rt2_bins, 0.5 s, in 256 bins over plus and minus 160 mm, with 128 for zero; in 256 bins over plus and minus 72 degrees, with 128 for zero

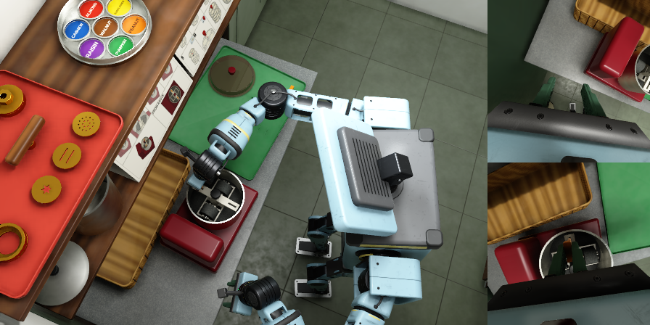R 575 -83 262, 23 -12 -97, -43 -90 2, 13. L 432 301 320, 43 -5 -90, -13 -99 -1, 50. Base. Camera 417 470 1797, 0 -38 -93, -100 -7 3

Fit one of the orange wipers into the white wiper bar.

0 128 128 124 128 128 128 255 128 128 128 128 128 128 138 128 128 128
